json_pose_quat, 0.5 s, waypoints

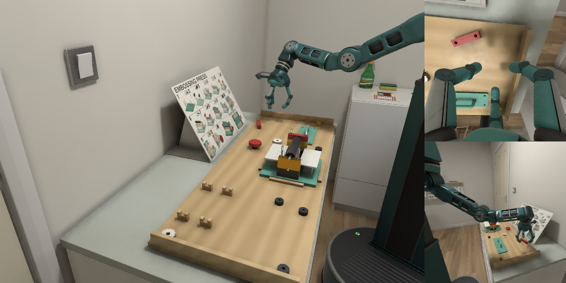R 202 -559 107, 0 -7 -100, -100 -5 1, 58, tips 0 -37 153, 32 19 153, -32 19 152. Base. Camera 1235 307 528, -55 -72 -42, -79 61 -1
{"arm": {"position": [0.202, -0.559, 0.107], "rotation": [0.025, 0.724, -0.689, 0.021], "gripper": 0.058, "thumb": [0.000, -0.037, 0.153], "index": [0.032, 0.019, 0.153], "middle": [-0.032, 0.019, 0.152]}, "base": [0.000, 0.000, 0.000]}

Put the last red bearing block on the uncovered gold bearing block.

{"arm": {"position": [0.272, -0.571, 0.079], "rotation": [0.005, 0.488, -0.873, 0.002], "index": [0.032, 0.018, 0.153], "middle": [-0.032, 0.018, 0.152]}}
